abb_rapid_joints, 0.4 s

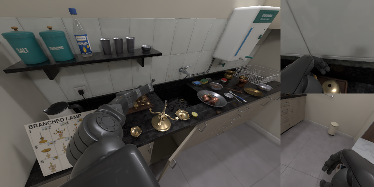R joints 87 123 -99 63 138 -69 -50, 97 -732 221, 9 32 -94, 96 -27 0, 19, tips 15 30 124, 23 64 125, 7 64 125, -10 40 66, -22 39 59. L joints 48 50 -45 37 13 -63 120, 492 732 64, 34 27 -90, 37 -92 -14, 61, tips 15 -9 124, 24 -84 125, 7 -85 125, -10 -40 66, -21 -39 59. Torso joints 382. Base. Head 57 38. Camera 36 72 667, 43 66 -62, 84 -54 0
T_ROB_R: MoveAbsJ [87.2,123.2,-99.2,63.0,137.8,-68.9,-49.9], vmax, fine, tool0;
T_ROB_R: g_MoveTo 19.3;
T_ROB_R: Set_thumb [15.1,29.8,123.8];
T_ROB_R: Set_index [23.2,64.1,125.2];
T_ROB_R: Set_middle [6.5,64.1,125.5];
T_ROB_R: Set_ring [-10.1,40.3,65.8];
T_ROB_R: Set_little [-21.8,39.4,59.4];
T_ROB_L: MoveAbsJ [47.7,49.5,-45.3,37.1,13.4,-62.6,119.6], vmax, fine, tool0;
T_ROB_L: g_MoveTo 60.6;
T_ROB_L: Set_thumb [14.8,-9.0,123.8];
T_ROB_L: Set_index [23.7,-84.5,125.2];
T_ROB_L: Set_middle [6.7,-84.7,124.9];
T_ROB_L: Set_ring [-9.9,-40.3,65.8];
T_ROB_L: Set_little [-21.2,-38.9,59.4];
Set_torso [382.4];
Set_base [0.0,0.0,0.0];
Set_head [57.2,38.0];

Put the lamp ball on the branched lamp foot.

T_ROB_R: Set_thumb [15.2,29.8,123.8];
T_ROB_R: Set_index [23.2,63.3,125.3];
T_ROB_R: Set_middle [6.3,64.0,124.7];
T_ROB_R: Set_ring [-10.2,40.3,65.4];
T_ROB_R: Set_little [-21.6,38.7,58.7];
T_ROB_L: MoveAbsJ [47.6,48.6,-45.5,35.4,12.9,-61.4,120.0], vmax, fine, tool0;
T_ROB_L: g_MoveTo 60.5;
T_ROB_L: Set_thumb [14.9,-9.1,123.9];
T_ROB_L: Set_index [23.6,-84.7,125.2];
T_ROB_L: Set_middle [6.7,-84.8,124.9];
T_ROB_L: Set_ring [-10.0,-40.0,66.1];
T_ROB_L: Set_little [-20.9,-38.9,59.4];
